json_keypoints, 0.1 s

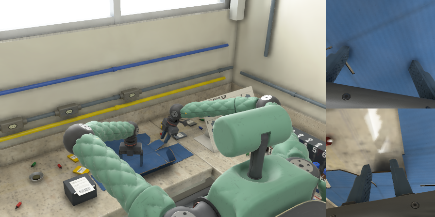R 985 -275 38, 27 24 -93, -96 5 -26, 30. L 899 -16 15, 0 0 -100, -57 -82 0, 95. Base. Camera -506 669 1121, 76 -48 -45, -53 -85 1
{"right": {"points": [952.9, -303.7, 150.1, 1009.0, -276.5, 44.5, 961.1, -273.9, 31.5]}, "left": {"points": [898.3, -15.2, 134.8, 865.8, -62.8, 14.8, 932.0, 31.7, 14.9]}, "base": [0.0, 0.0, 0.000]}

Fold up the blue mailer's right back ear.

{"right": {"points": [951.2, -295.4, 160.1, 1005.1, -257.5, 57.3, 962.2, -255.5, 45.3]}, "left": {"points": [895.6, -15.1, 118.3, 861.4, -61.9, -1.7, 929.9, 31.7, -1.6]}}
